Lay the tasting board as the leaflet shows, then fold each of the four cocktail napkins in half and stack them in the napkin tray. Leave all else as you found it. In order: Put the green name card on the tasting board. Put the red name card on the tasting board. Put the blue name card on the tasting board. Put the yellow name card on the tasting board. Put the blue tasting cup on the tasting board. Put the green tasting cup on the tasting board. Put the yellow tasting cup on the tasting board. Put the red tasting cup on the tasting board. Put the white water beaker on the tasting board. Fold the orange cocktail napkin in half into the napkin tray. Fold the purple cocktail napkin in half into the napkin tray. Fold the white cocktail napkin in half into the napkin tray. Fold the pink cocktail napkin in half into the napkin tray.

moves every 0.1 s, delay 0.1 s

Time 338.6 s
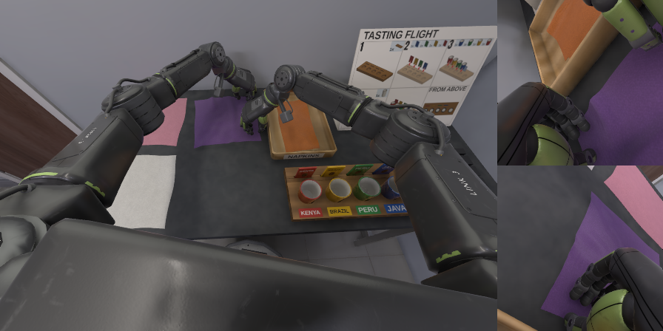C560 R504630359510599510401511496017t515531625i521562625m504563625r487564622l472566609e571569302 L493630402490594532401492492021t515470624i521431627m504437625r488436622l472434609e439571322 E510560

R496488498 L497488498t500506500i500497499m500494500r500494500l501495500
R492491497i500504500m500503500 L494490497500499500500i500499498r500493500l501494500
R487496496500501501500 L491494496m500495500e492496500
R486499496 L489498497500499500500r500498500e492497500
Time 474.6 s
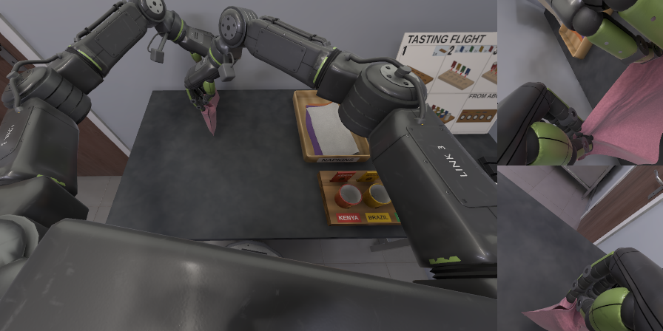C560 R466598354500600503400500503000t515557617i524555625m503555623r487552622l472555609e551551306 L465597397501593538400499503000t515457624i522448626m505450625r487453622l472451609e412559316 E510560

B508460489
B505472492
B502487496
hold
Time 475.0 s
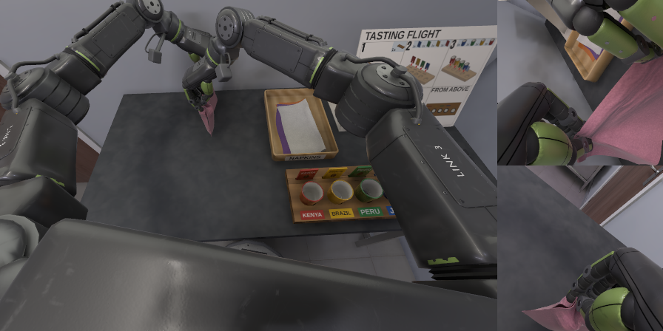C560 R465598354500600503400500503000t515557617i524556625m503555623r487552622l472555609e545551306 L464597397500593537400499503000t515457624i522448626m505450625r487453622l472451609e407559316 E510560

hold
hold
hold
hold
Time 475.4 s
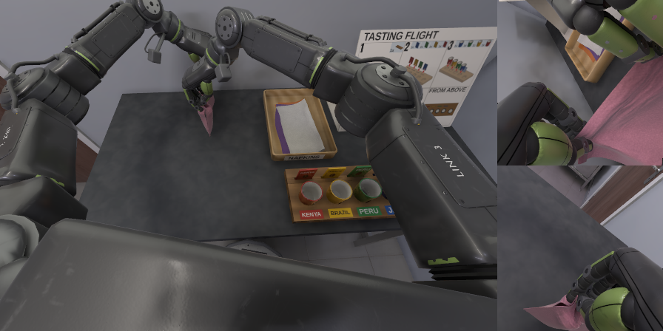C560 R466598354501600504400501503000t515557617i524556625m503555623r487552622l472555609e549551306 L465597397501593537400500503000t515457624i523448626m505450625r487453622l472451609e411559316 E510560

hold
hold
hold
R500499498
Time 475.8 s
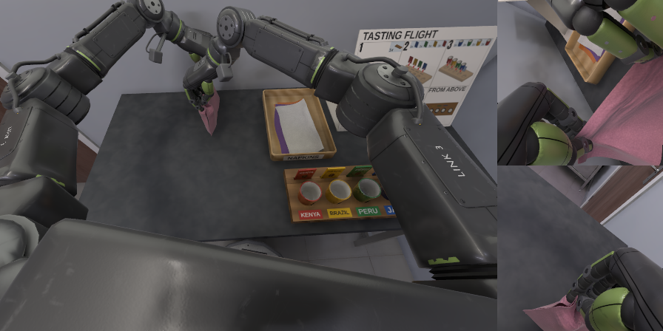C560 R466598354500600503400500503000t515557617i524556625m503555623r487552622l472555609e547551306 L465597397501593538400500503000t515457624i523448626m505450625r487453622l472451609e409559316 E510560

L501499498
R507498497 L506499497
R512498495 L511498496501499500500
R518498493500499500500 L516498494
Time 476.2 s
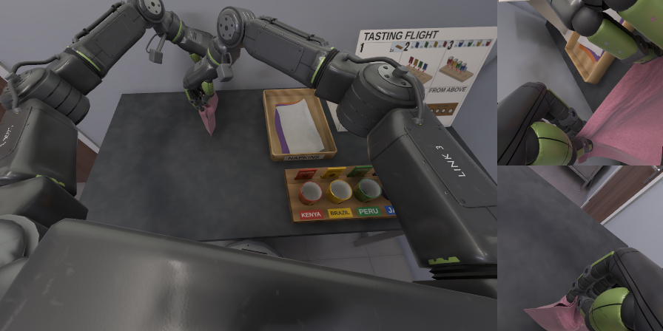C560 R468597354500600504400500503000t515557617i524556625m503555623r487552622l472555609e551551306 L467597397501593538400500503000t515457624i522448626m505450625r487453622l472451609e410560316 E510560

R521499492499498500500 L519499493501499500500
R522499492 L520499493502499500500
R522498492499499500500 L521499492502498500500
R522498491499498500500 L520499492
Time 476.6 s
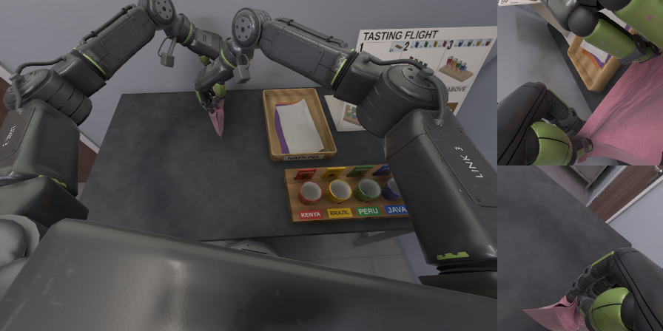C560 R476597351500600503400500501000t515557617i524555625m503555623r487552622l472555609e561552306 L474597395500592540400500501000t515457624i523448626m505450625r487453622l472451609e410560316 E510560

R523499491e522499497 L520499493501499500500
R523499492499499500500 L521499493502499500500
R523498492499498500500 L521499493502498500500
R522498491 L520499493502498500500
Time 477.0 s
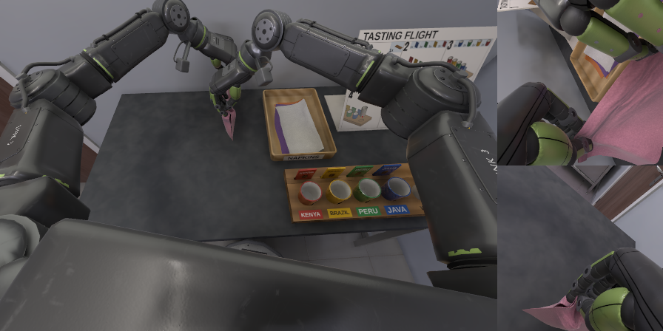C560 R486597349500600502400500499000t515557617i524555625m503555623r487552622l472555609e570552304 L483597392499591542400500499000t515457624i523448626m505450625r487453622l472451609e412561317 E510560

R522498491499499500500 L520499493
R523499491499498500500 L520498493502499500500e509497505
R523499491 L520498494502498500500
R520499492499499500500 L518499494
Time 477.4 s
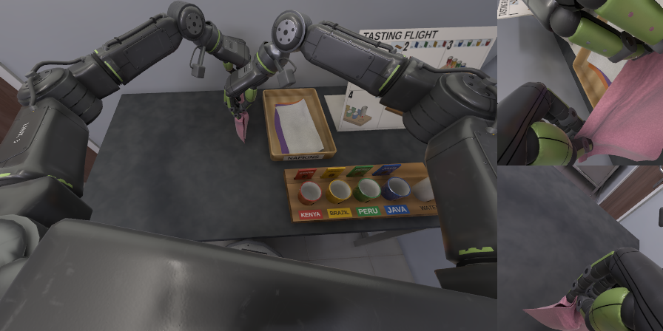C560 R496597346500600501400500496000t515557617i524555625m503555623r487552622l472555609e580553302 L492597389499590544400500496000t515457624i523448626m505450625r487453622l472451609e415560318 E510560

R517499493499499500500 L515499495501499500500
R513499494499499500500 L511499497501499500500
R509498495499499500500 L507499498501499500500
L504499499
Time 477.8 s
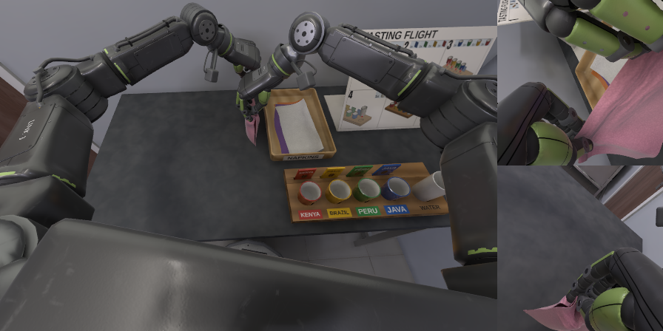C560 R502597344500600501400500495000t515557617i524555625m503555623r487552622l472555609e584554300 L498597387498589545400500495000t516457624i523448626m505450625r487453622l472451609e417560319 E510560

R501499497
hold
hold
hold
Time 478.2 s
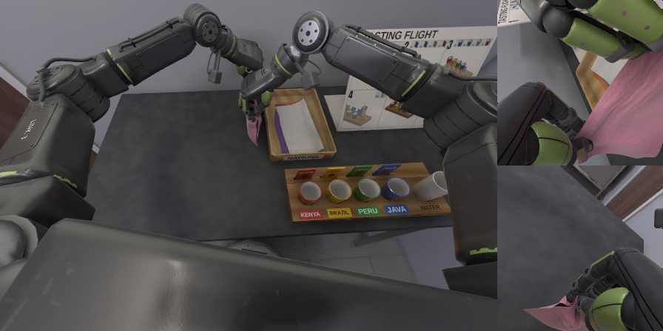C560 R503597343500600500400500495000t515557617i524555625m503555623r487552622l472555609e585554300 L498597387498589545400501495000t516457624i523448626m505450625r487453622l472451609e417560320 E510560

hold
hold
hold
hold
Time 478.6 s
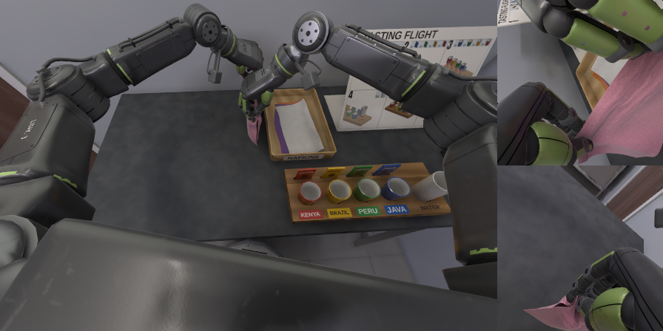C560 R503597343500600500400500495000t515557617i524555625m503555623r487552622l472555609e584554300 L498597387498589545400501495000t516457624i523448626m505450625r487453622l472451609e417560320 E510560

hold
R503502498 L502500501
R506504498 L505503501
R509506499 L508506502
R511508499 L510507503
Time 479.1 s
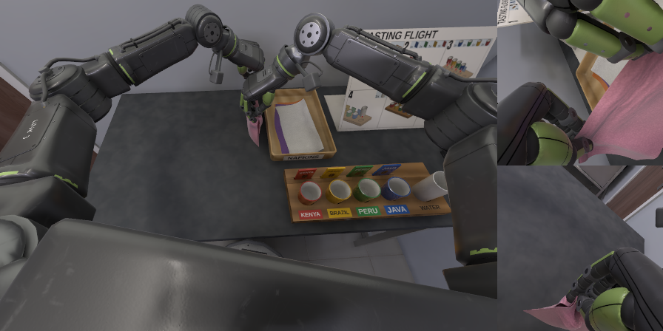C560 R504598344500600500400500495000t515557617i524555625m503555623r487552622l472555609e586555299 L500598387498589545400501495000t516457624i523448626m505450625r487453622l472451609e419561320 E510560

R512508499e506503497 L511506503
R512507499e506501497 L511506502
R513505499 L511505502
R513505498 L512504502
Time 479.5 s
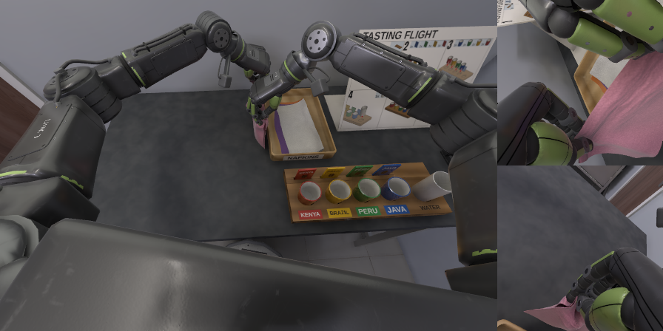C560 R509601344500600500400500495000t515557617i524555625m503555623r487552622l472555609e589556297 L505601388498589545400501495000t516457624i523448626m505450625r487453622l472451609e423562321 E510560

R514504499 L513503502
R514503499 L513501502
R514502498 L513501502
R514501498 L513501501
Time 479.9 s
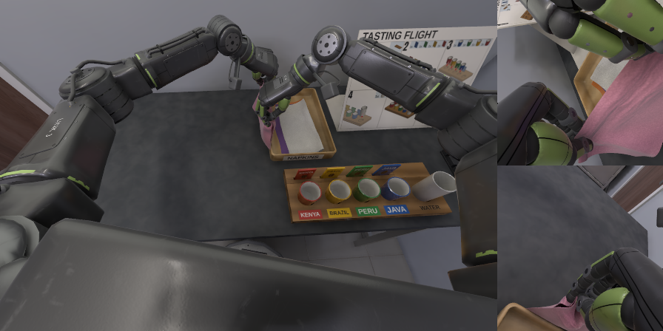C560 R515603345500600501400500495000t515557617i524555625m503555623r487552622l472555609e593558295 L511603388498589545400500495000t516457624i523448626m505450625r487453622l472451609e429563323 E510560

R514502498 L513501501
R514502498 L512502502
R514502498 L512502502
R514503499 L512502502
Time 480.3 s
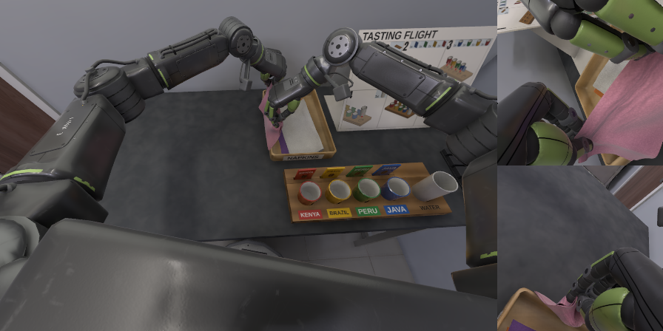C560 R522604345500600501400500495000t515557617i524555625m503555623r487552622l472555609e596559293 L517604389498589545400501495000t516457624i523448626m505450625r487453622l472451609e434563324 E510560

R514504499 L513502502
R514504498 L512503502e515498502
R514504498 L511504502
R513505498e505501496 L511504502
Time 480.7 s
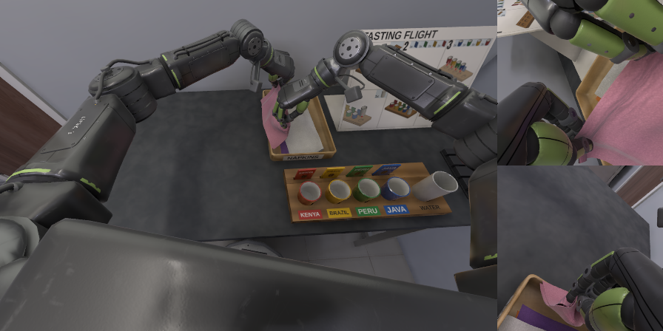C560 R528606345500600501400500495000t515557617i524555625m503555623r487552622l472555609e599560291 L523605389498589545400500495000t516457624i523448626m505450625r487453622l472451609e440562324 E510560

R513505499e504500497 L511504502
R512506499e504503496 L510505502
R511506498e503504497 L509505502
R509504498e503502497 L507504502
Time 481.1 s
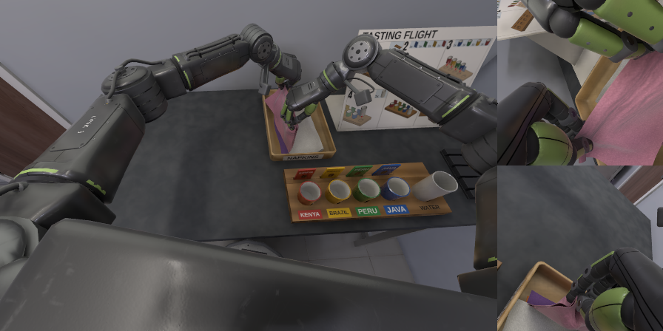C560 R533609346500600501400500495000t515557617i524555625m503555623r487552622l472555609e601560289 L529608389498589545400500495000t516457624i523448626m505450625r487453622l472451609e446563324 E510560

R506503498 L505503501
R504503498 L502502501
R502502498
hold
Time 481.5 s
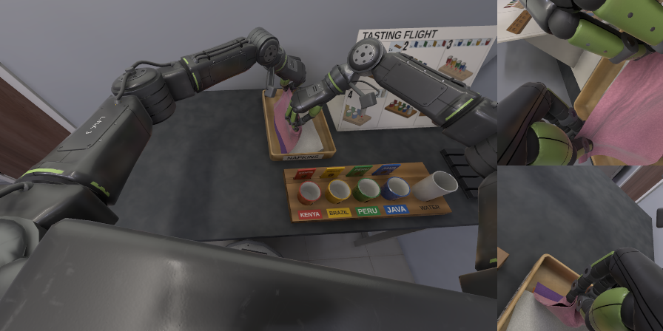C560 R536610346500600501400500495000t515557617i524555625m503555623r487552622l472555609e602561288 L532609389498589545400500495000t516457624i523448626m505450625r487453622l472451609e448564324 E510560

hold
hold
R502501498 L500501501
R505503498 L503503502
R507505498 L505504502
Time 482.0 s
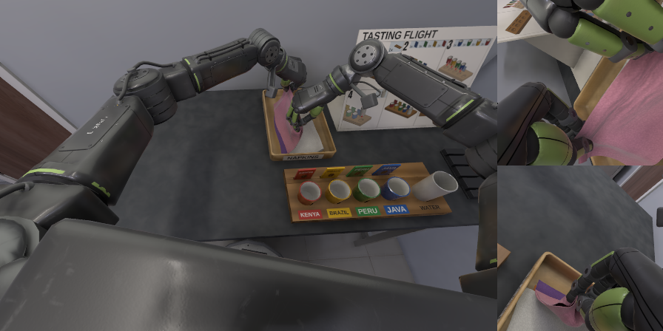C560 R537610346500600501400500495000t515557617i524555625m503555623r487552622l472555609e603561288 L533610389498589545400501495000t516457624i523448626m505450625r487453622l472451609e450564324 E510560

R509505498 L507505501
R510506498 L507506501
R510506498 L507506502
R510506498 L507506502
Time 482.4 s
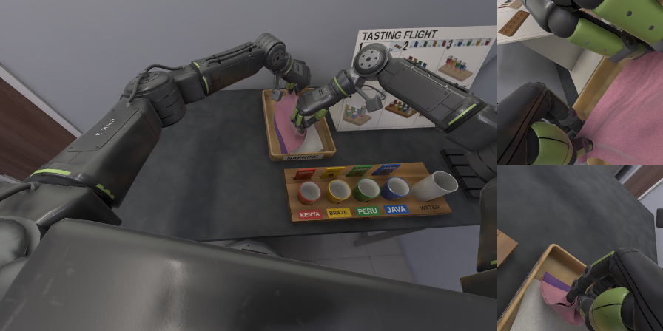C560 R542613346500600501400500495000t515557617i524555625m503555623r487552622l472555609e604562286 L537613390498589545400500495000t516457624i523448626m505450625r487453622l472451609e454565323 E510560

R510506498 L507505502
R510507498 L507506502
R509507499 L506506502
R509507499 L506507502
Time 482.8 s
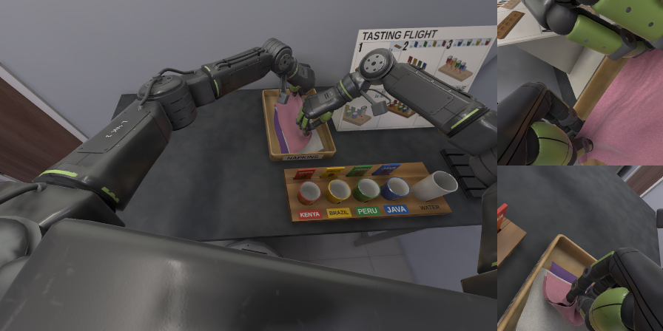C560 R546616346500600501400500495000t515557617i524555625m503555623r487552622l472555609e605564285 L542616390498589545400500495000t516457624i523448626m505450625r487453622l472451609e460567322 E510560

R508508498 L506507502
R508509498 L506507501
R508509498 L505508501e515499496
R508508498 L504508502e516498496
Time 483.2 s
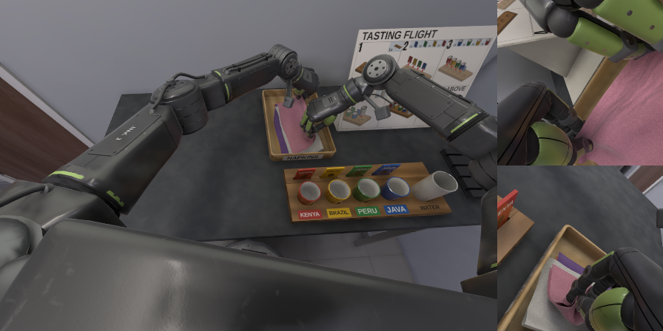C560 R550620347500600501400500495000t515557617i524555625m503555623r487552622l472555609e606566283 L546620390498589545400500495000t516457624i523448626m505450625r487453622l472451609e466567321 E510560

R507508498 L504507502e517500495
R506508498 L502507502
R504508498 L501506501
R503506498 L500504501
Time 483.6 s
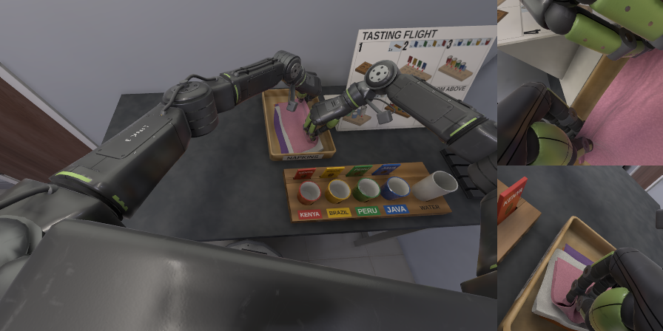C560 R553623347499600501400500495000t515557617i524555625m503555623r487552622l472555609e606567283 L549623390498589545400500495000t516457624i523448626m505450625r487453622l472451609e471567319 E510560

R502504498 L498502502
L497500501
hold
hold
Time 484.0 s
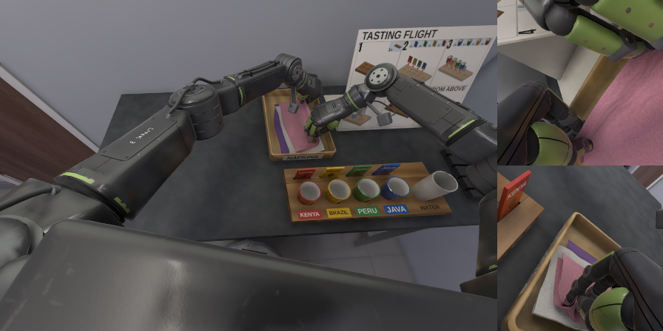C560 R553624347499600501400500495000t515557617i524555625m503555623r487552622l472555609e606567283 L549624390498589545400500495000t516457624i523448626m505450625r487453622l472451609e473568318 E510560

hold
R497498497 L493497501
R495495497 L491494501
R493493498e498494504 L489491501
R491491497 L487489500
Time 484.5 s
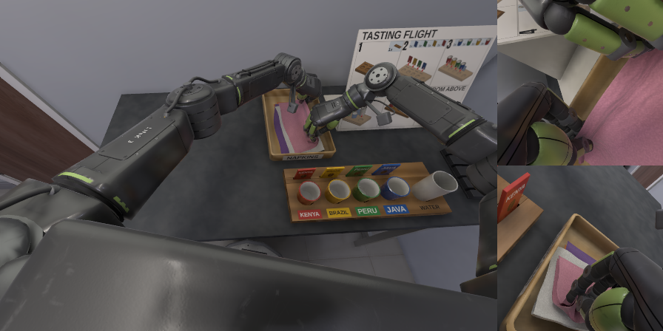C560 R552623347500600501400500495000t515557617i524555625m503555623r487552622l472555609e606566283 L548623390498589545400500495000t516457624i523448626m505450625r487453622l472451609e469567319 E510560

R490490497 L487489500
R490490497 L487489501
R490490497 L487489501
R489490497 L487489500
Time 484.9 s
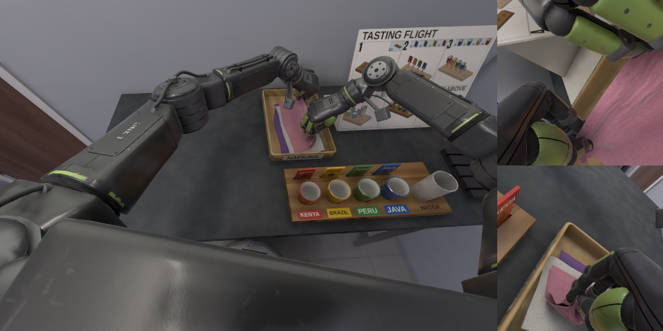C560 R549619347500600501400500495000t515557617i524555625m503555623r487552622l472555609e606564284 L544619390498589545400501495000t516457624i523448626m505450625r487453622l472451609e463566322 E510560

R489490497 L486489500
R490490498 L487489501
R490490498 L488489501
R490490497 L487489500
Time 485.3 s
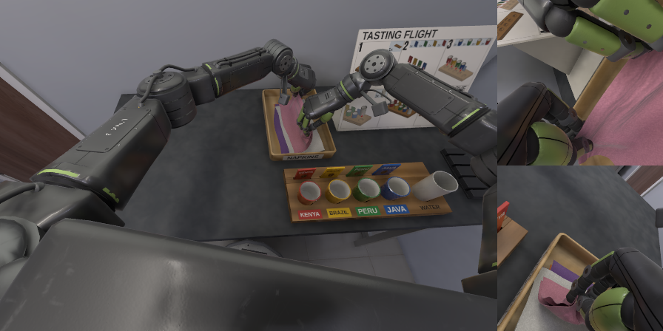C560 R545615346500600501400500495000t515557617i524555625m503555623r487552622l472555609e605563285 L540615390498589545400501495000t516457624i523448626m505450625r487453622l472451609e457564323 E510560

R490490497 L487489500
R490490498 L488489501
R490489498 L488488501
R491489498 L489488500
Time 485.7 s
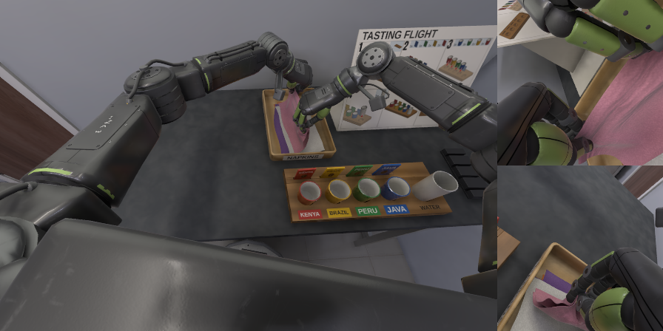C560 R541611346500600500400500495000t515557617i524555625m503555623r487552622l472555609e604561287 L537610389498589545400501495000t516457624i523448626m505450625r487453622l472451609e452562324 E510560

R491489498 L489489500
R491489498 L489488501
R491489498 L489488501e494492502
R490489498 L489488500
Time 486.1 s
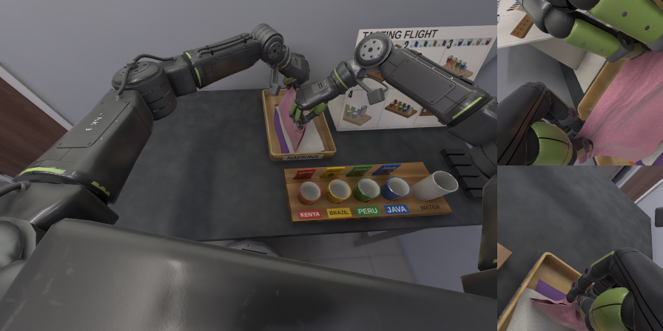C560 R538606346500600500400500495000t515557617i524555625m503555623r487552622l472555609e603559288 L533606389498589545400501495000t516457624i523448626m505450625r487453622l472451609e448560325 E510560

R490489497 L489488500
R490490497 L488489500
R490491498 L488490500
R489493498 L487492500
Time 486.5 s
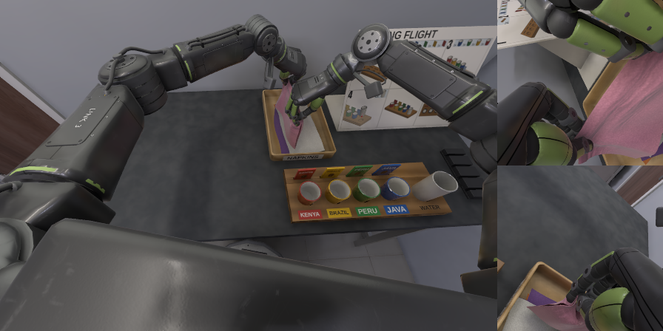C560 R534602345500600500400500495000t515557617i524555625m503555623r487552622l472555609e601558289 L529602389498589545400501495000t516457624i523448626m505450625r487453622l472451609e444558325 E510560

R488494498e493496506 L486494500
R487496498e493495506 L486495500
R486497498 L485496500
R486497497 L485497500
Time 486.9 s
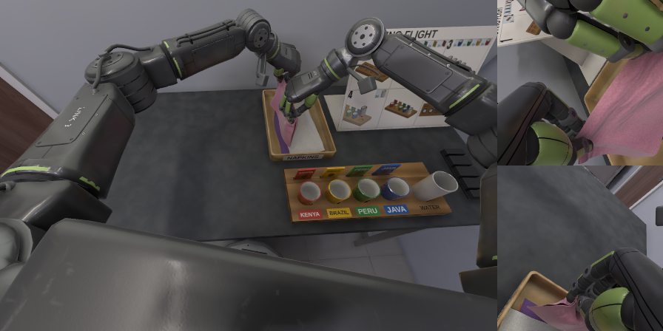C560 R529600345500600500400500495000t515557617i524555625m503555623r487552622l472555609e599556291 L525599388498589545400501495000t516457624i523448626m505450625r487453622l472451609e439557325 E510560

R489499498 L489500500
R492503498 L493503501
R497508498 L497507501
R502511498 L501510501
